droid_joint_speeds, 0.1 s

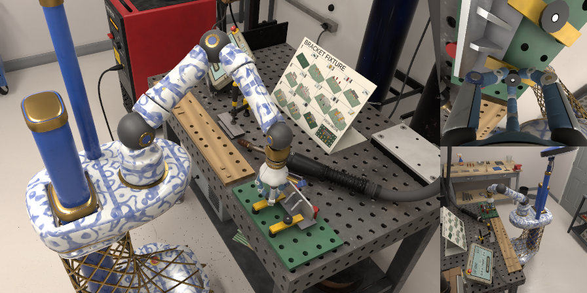R joints -13 53 -69 115 60 59 97, 385 -256 69, -1 0 -100, -100 5 1, 21, tips 0 -18 145, 13 9 146, -21 7 147. Torso joints 570. Base. Camera -161 -922 1031, 36 66 -66, 88 -47 0

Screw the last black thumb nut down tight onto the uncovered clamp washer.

[-0.09, 0.35, -0.31, -0.02, 0.31, 0.38, 1.97, 0.95, 0.000, 0.000, 0.000, 0.006, -0.011, 0.005, 0.007, 0.011, 0.002, 0.000, 0.000, 0.000, 0.00]
